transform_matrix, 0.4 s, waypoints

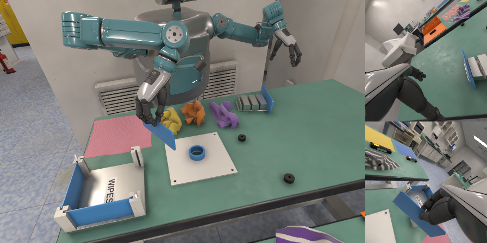R 537 -361 190, -1 -4 -100, 14 -99 3, 0, tips 15 41 124, 21 54 125, 3 55 125. L 452 342 159, 0 0 -100, -100 0 0, 96, tips 15 12 123, 21 -106 124, 4 -106 125. Base. Camera 975 -535 503, -70 42 -57, 56 83 -8
right matrix: 0.991 0.137 -0.011 0.537 0.136 -0.990 -0.037 -0.361 -0.016 0.035 -0.999 0.190; gripper: 0.000; thumb: 0.015 0.041 0.124; index: 0.021 0.054 0.125; middle: 0.003 0.055 0.125
left matrix: 0.000 -1.000 0.000 0.452 -1.000 0.000 0.000 0.342 0.000 0.000 -1.000 0.159; gripper: 0.096; thumb: 0.015 0.012 0.123; index: 0.021 -0.106 0.124; middle: 0.004 -0.106 0.125
base: 0.000 0.000 0.000

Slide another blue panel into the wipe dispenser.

right matrix: 0.936 -0.350 -0.027 0.559 -0.351 -0.934 -0.064 -0.446 -0.003 0.069 -0.998 0.185; thumb: 0.019 0.073 0.108; index: 0.019 0.033 0.115; middle: 0.005 0.043 0.119
